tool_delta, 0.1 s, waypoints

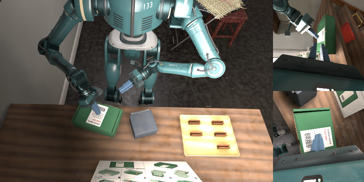R -154 844 372, 34 85 -41, -25 -34 -91, 0. L -38 808 481, -78 26 -57, 21 96 15, 13. Base. Camera 939, 4 86 51, 100 -5 0

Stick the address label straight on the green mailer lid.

R502477496501500500500 L500500500500500500500 B500500500
